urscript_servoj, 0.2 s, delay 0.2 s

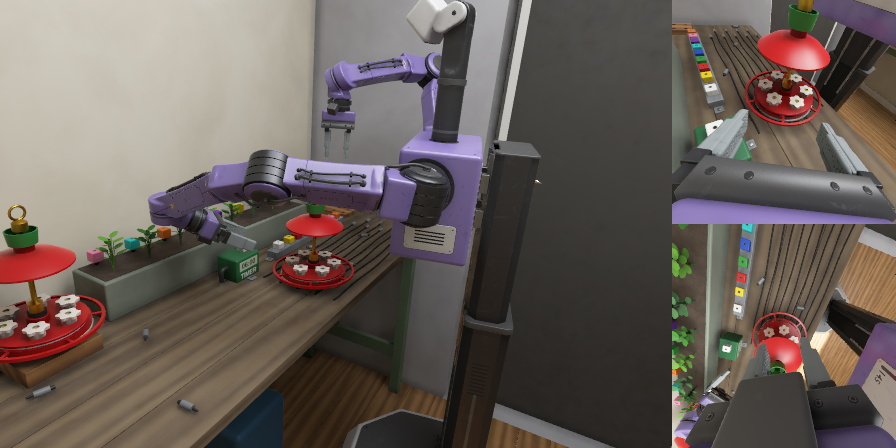R joints 170 38 41 121 -6 -95 154, 362 -159 1149, 1 1 -100, -96 -27 -1, 44. L joints 98 18 44 49 44 -126 98, 517 120 953, -66 -59 -47, -67 74 0, 94. Torso joints 742. Base. Camera -5 1071 1381, 26 -91 -33, -95 -30 5
servoj([2.9630, 0.6585, 0.7197, 2.1041, -0.1130, -1.6628, 2.6810]) # right
rq_move(136) # right
servoj([1.7176, 0.3219, 0.7598, 0.8559, 0.7677, -2.2039, 1.7138]) # left
rq_move(0) # left
set_torso([0.742])
set_base([0.000, 0.000, 0.0000])

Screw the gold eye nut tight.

servoj([2.8173, 0.9912, 0.7643, 1.9931, -0.2510, -2.0179, 2.5646]) # right
servoj([1.7112, 0.3377, 0.7557, 0.8412, 0.7671, -2.1854, 1.7044]) # left
set_torso([0.741])
set_base([0.000, 0.000, 0.0003])
